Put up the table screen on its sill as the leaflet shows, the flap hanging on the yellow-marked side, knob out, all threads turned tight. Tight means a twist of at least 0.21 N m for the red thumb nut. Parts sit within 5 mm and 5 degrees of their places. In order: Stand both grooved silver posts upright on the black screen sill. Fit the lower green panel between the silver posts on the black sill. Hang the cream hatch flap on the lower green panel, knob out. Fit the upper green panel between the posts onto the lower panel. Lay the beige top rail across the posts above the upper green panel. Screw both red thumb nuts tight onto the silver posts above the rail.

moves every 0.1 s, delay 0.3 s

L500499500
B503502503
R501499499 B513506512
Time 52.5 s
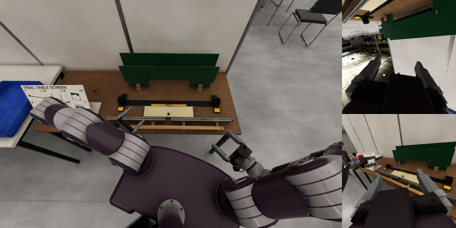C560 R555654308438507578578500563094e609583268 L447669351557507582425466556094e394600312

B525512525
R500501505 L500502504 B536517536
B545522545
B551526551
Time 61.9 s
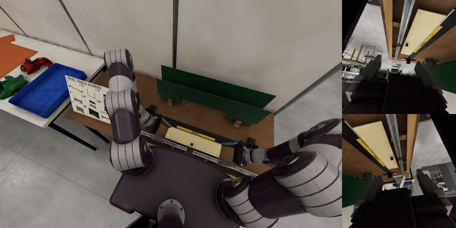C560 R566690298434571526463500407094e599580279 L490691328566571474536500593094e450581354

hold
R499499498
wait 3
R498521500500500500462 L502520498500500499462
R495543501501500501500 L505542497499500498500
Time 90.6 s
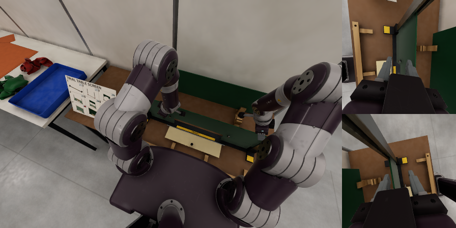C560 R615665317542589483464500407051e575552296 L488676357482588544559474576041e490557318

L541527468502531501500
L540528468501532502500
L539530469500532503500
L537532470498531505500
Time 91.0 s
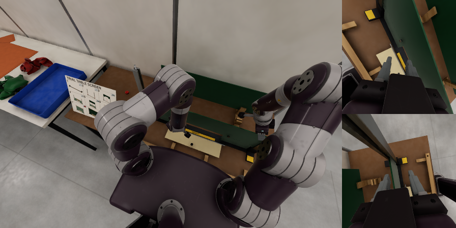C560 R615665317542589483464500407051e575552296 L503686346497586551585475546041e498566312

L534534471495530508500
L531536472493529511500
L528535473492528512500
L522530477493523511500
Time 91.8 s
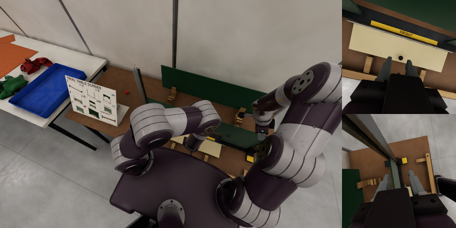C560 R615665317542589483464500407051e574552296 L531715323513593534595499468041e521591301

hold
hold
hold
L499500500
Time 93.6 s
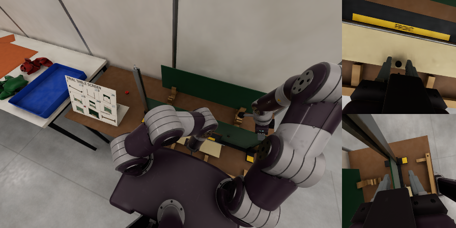C560 R614665317542589483464500407051e574552296 L533730326513594532594499465041e523607305

hold
hold
L499499500500500500460
hold
hold
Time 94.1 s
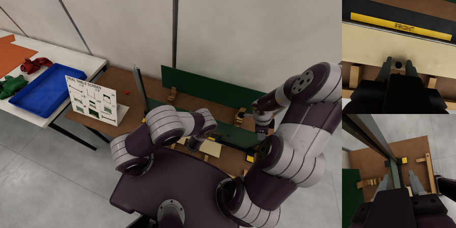C560 R614665317542589483464500407051e574552296 L534731326513594532594499465041e523607305

hold
L499496499
L499491498
L499482498501500500500
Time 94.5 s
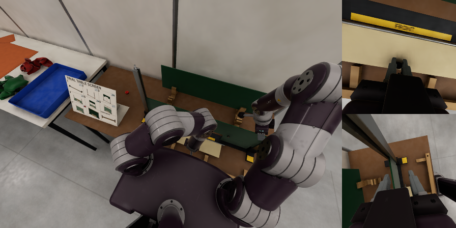C560 R614665317542589483464500407051e575552296 L534731326513594532594499465017e523607305

L499471498502500500500
L499464500505500498500
L500462503509500496500
L501465505512500496500
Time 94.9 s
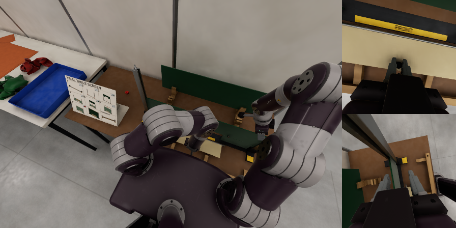C560 R614665317542589483463500407051e574552296 L533724325513594533593500464017e523600304

L501470506512500496500
L501477505510500497500
L501486503506500498500
L501493502503500499500
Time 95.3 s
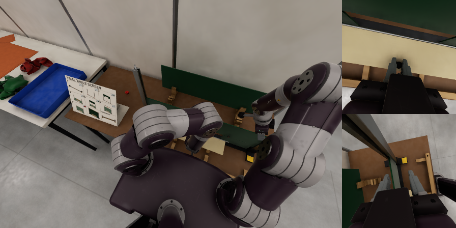C560 R614665317542589483463500407051e575552296 L534709327518587546593499464017e521589299

hold
L499498500501500499500
hold
hold
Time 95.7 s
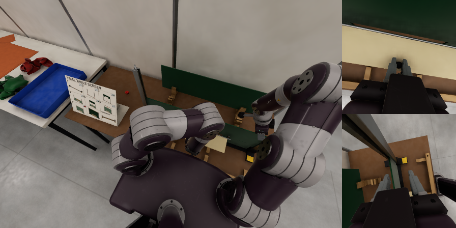C560 R614665317542589483464500407051e575552296 L535705328519584550593500464017e521587297

hold
L499494502503500499500
L500489505505500498500
L503493509506500497500
L505500513506499498500
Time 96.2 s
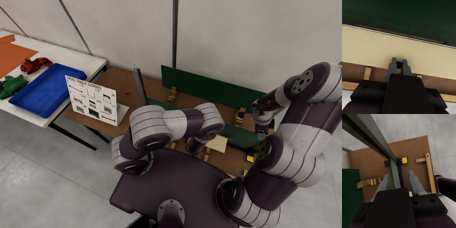C560 R614665317542589483464500407051e575552296 L535705328520583551593499464017e521587297

L504505512505500498500
L502508507503500499500
L500509503502500499500
L500510500
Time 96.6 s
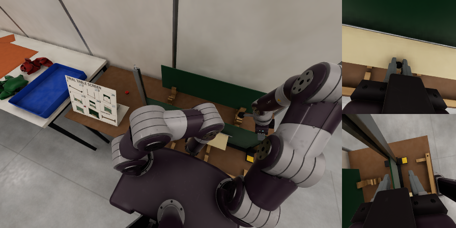C560 R615665317542589483464500407051e575552296 L536703333522579558594500465017e522590298

L499511499
L499511500
L500512501502500499500
L500514502504500498500
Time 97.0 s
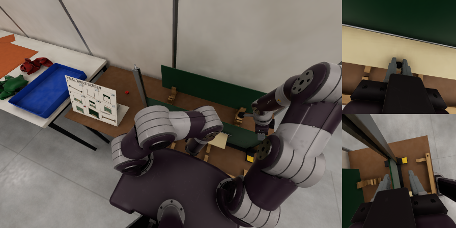C560 R614665317542589483464500407051e575552296 L537708334523577560594500465017e523595298

L501516503505500498500
L501517504506500497500
L501516504506500497500
L501515505506500498500
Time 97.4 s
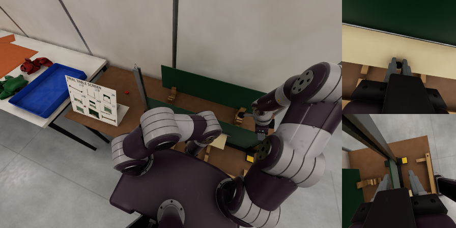C560 R615665317542589483464500407051e575552296 L537713335524575562594499465017e524601298

L502515507506501498500
L503514509506501497500
L503513511505500497500
L503511511505500498500
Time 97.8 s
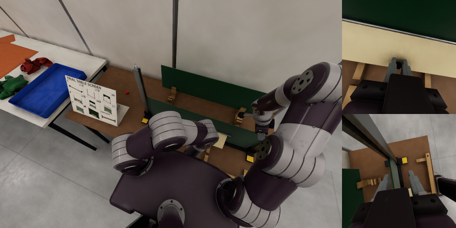C560 R614665317542589483464500407051e574552296 L538721337526567569594499465017e525613296

L502508509503500499500
L501505506502500500500
hold
hold
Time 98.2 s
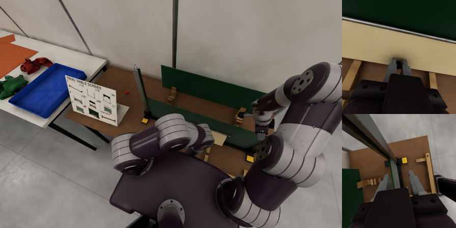C560 R614665317542589483464500407051e575552296 L540727342529560575593499464017e524623298

hold
L498501499499500500500
hold
hold
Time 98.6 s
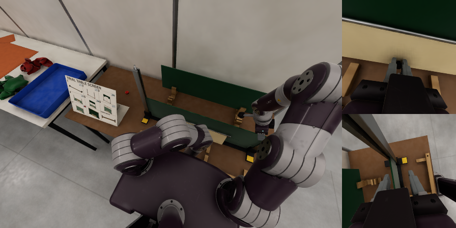C560 R614665317542589483464500407051e575552296 L541728344530558576593499464017e524625298

hold
L498500499499500500523
hold
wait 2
L499497498499500501500
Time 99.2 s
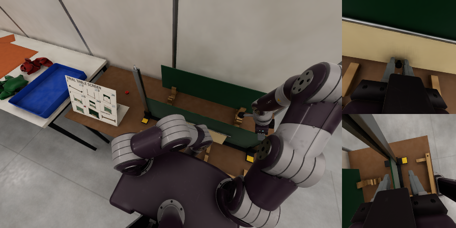C560 R614665317542589483464500407051e574552296 L540728344530558576593499464040e523626298

L497492495497500501500
L494485491495499501500
L490475487492498501500
L483468487488495500500
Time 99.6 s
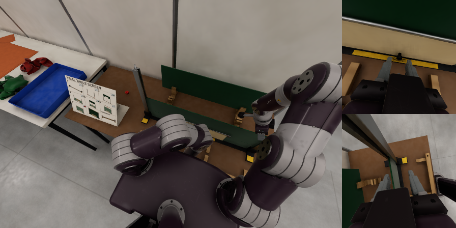C560 R614665317542589483464500407051e574552296 L540727343529560575593499464040e524623298

L474463490485489498500
L467461495484484495500
L463462500485480494500
L461464506487477495500
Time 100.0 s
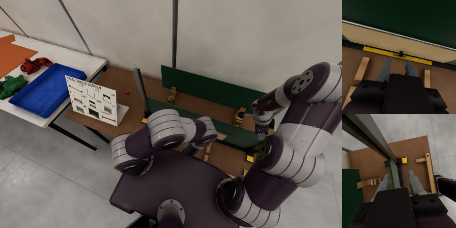C560 R614665317542589483463500407051e574552296 L533714338524571566596493472040e522604299

L460466513491474495500
L459468519494470496500
L458469523496468498500
L458470526497467499500
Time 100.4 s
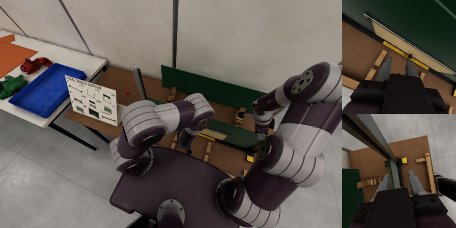C560 R615665317542589483463500407051e575552296 L518698340511582557598482506040e512582306

L458471526498467499500
L459471525498467499500
L459471525498467500500
R500499500 L460471525498468500500
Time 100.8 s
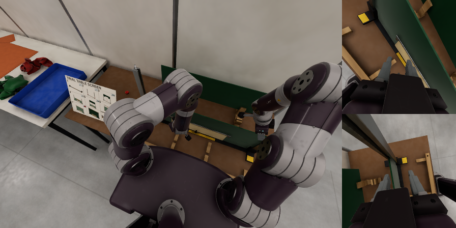C560 R615665317542589483464500407051e575552296 L500686351489585552584480551040e501568315

R501498502 L462472526497470500500
R502497506 L467473530496475501500
R503496511 L473475536495482503500
R506494516 L479478540493489504500
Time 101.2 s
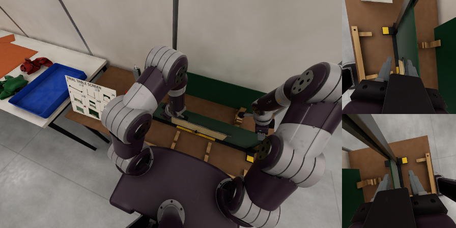C560 R615665317542589483464500407051e575552296 L484673362469587538552482584040e491556323

R508493520 L485480542491495504500
R507494519501500500500 L490483538492498504500
R505495513 L493488527495500503500
R503496507 L496492515498500502500
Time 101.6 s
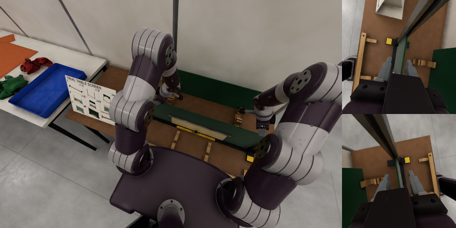C560 R618663324542589483463500407051e575554298 L474664379460589522536493593040e484553331

hold
R500499499 L499498500500500500500
hold
L500500500
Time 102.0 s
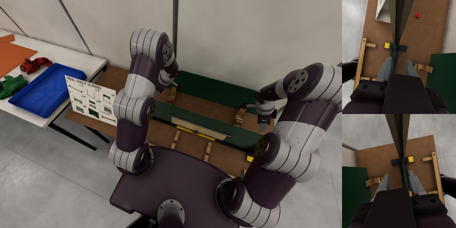C560 R619662328542589484463500407051e576554298 L472660386457589517536499593040e483555334

hold
hold
R500499499 L500499499
hold
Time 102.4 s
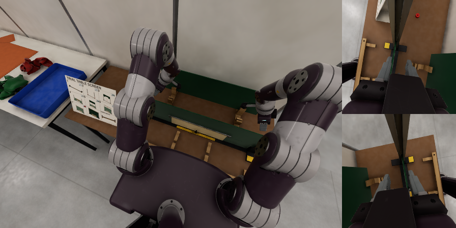C560 R619662328542589484464500407051e576555299 L472661387458589517536500593040e483555335

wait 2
B508499499
B521498498
B534497497
B541496497
